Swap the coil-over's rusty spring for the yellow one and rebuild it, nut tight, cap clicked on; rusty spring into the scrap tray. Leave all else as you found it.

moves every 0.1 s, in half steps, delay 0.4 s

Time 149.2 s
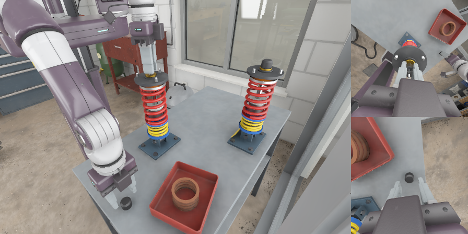C534 R460603314500600500433500426047e423496347 L479540376500600500470500404018e456431418

L497500506498612501500
L497500506498610501500
L497500506500612500500
L497500506500612500500
L497500506500610500500
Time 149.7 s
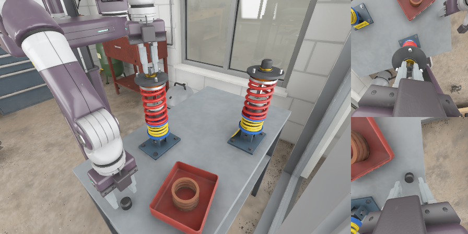C534 R460603314500600500433500426047e423496347 L478540376500600500403500478018e456431418

L497500506500612500500
L497500506500612500500
L499500505500612500500
L499500505500610500500
L499500505500610500500
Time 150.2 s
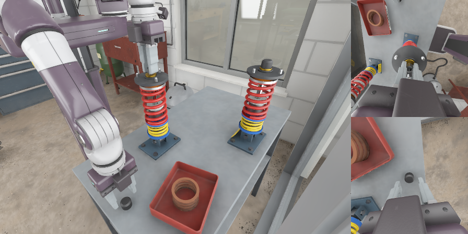C534 R460603314500600500433500426047e423496347 L478540376500600500439500579018e456431418

L499500505500610500500
L498500504498612501500
L498500504498604501500
L498500504500564500500
L498500504500524500500
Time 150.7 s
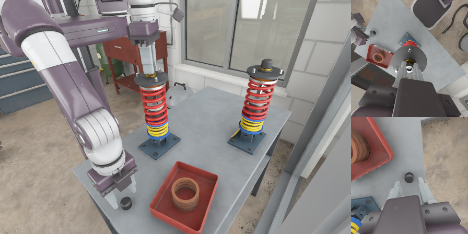C534 R460603314500600500433500426047e423496347 L478541377500600500538500592018e456431418

hold
hold
L498500504500476500510
L498500504500448500500
L499500503500420500500
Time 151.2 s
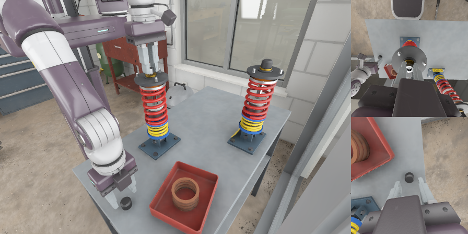C534 R460603314500600500433500426047e423496347 L478541377500600500577500563018e456431418

L500498500500400500500
L500498500500394500500
L500498500500392500500
L499498503500390500500
L499498503500392500500
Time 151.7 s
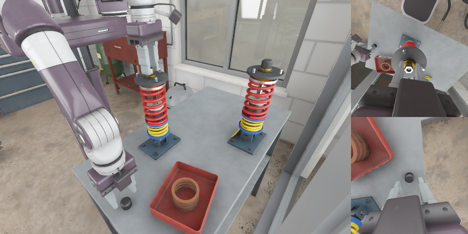C534 R459603314500600500433500426047e423496347 L478541377500600500540500591028e456432418

L499498503500392500500
L498498501500392500500
L498498501500392500500
L499498503500390500500
L499498503500392500500
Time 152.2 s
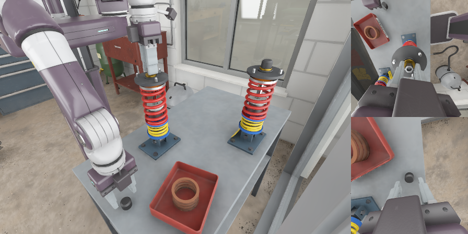C534 R460603314500600500433500426047e423496347 L478541377500600500442500581028e456432418

L499500503500390500500
L499500503500390500500
L499498503501392502500
L498498501501392502500
L498498501500390500500
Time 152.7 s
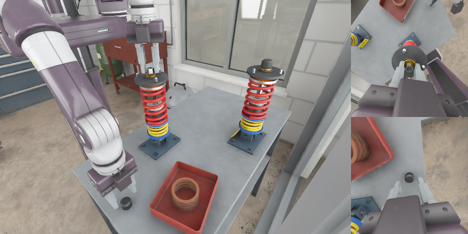C534 R460603314500600500433500426047e423496347 L478541377500600500400500491028e456431418

L499498503500390500500
L499498503500392500500
L499498503500390500500
L498498501500392500500
L498498501500392500500
